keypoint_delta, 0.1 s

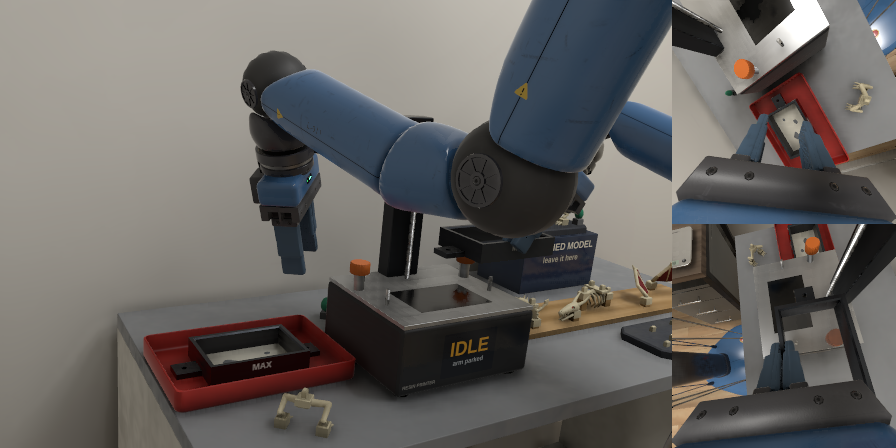R 278 236 911, -50 82 -27, -48 0 88, 6. L -28 248 814, 16 95 27, -23 30 -93, 44. Base. Camera 420, 2 24 97, 100 -7 0

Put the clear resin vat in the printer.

R468501462496498505502498493 L513494503477501502494503497 B500500500
